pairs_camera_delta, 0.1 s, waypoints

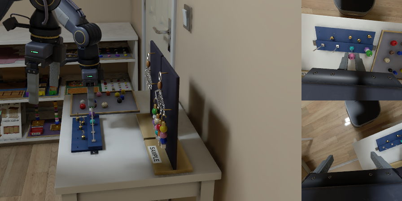R -253 -26 914, -12 92 38, 14 -36 92, 110. L -199 3 1283, -1 92 38, -17 -38 91, 18. Base. Camera 594, 0 -92 -38

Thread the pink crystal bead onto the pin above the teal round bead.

R: position x=+0 y=+0 z=+1 | L: position x=+0 y=+3 z=+2 rotation rx=-0.1 ry=+0.0 rz=-0.4 grip=-4 | base forward=-1 left=+0 turn_left=+0.0
